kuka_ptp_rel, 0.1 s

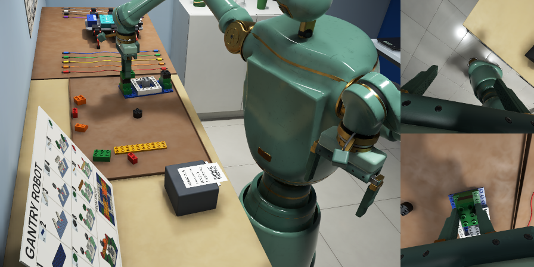R joints 24 116 -36 107 130 -73 32, 359 -554 908, 1 -1 -100, -18 -98 0, 31. L joints 155 79 -115 127 163 -134 104, 360 356 1058, 0 0 -100, 9 -100 0, 110. Torso joints 239. Base. Camera 943 635 1563, -52 -64 -57, -81 58 9

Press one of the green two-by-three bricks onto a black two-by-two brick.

R: GRIP(45.6)
L: PTP_REL {A1 0.02, A2 0.05, A3 0.00, A4 0.03, A5 0.03, A6 -0.04, A7 0.02}
